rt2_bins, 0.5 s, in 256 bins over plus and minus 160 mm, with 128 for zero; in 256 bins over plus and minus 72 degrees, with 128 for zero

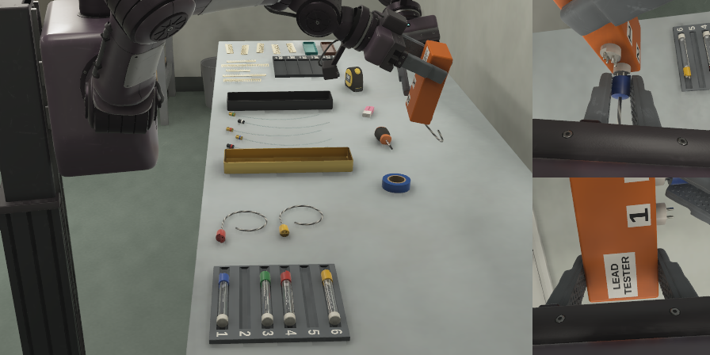R 571 -293 380, 88 -17 -44, 25 96 13, 64. L 573 -224 322, -7 -72 -69, -94 28 -19, 18. Camera 65 -1344 727, 19 88 -43, 98 -22 0

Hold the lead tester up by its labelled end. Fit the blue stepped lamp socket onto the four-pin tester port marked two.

0 129 129 129 129 128 129 130 126 124 128 128 128 128 254
